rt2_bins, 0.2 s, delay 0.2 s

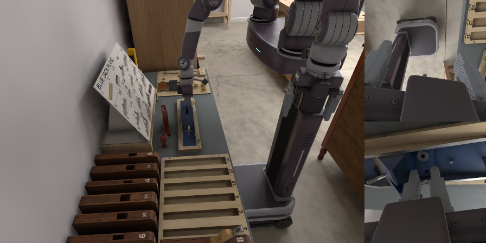R 431 4 56, 0 22 -98, -1 -98 -22, 17. L 131 444 322, 0 -1 -100, 96 -28 1, 94. Base. Camera 479 946 716, -1 -79 -62, -100 5 -5

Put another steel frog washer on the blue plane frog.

0 128 128 124 128 128 128 219 128 128 128 128 128 128 0 128 128 128
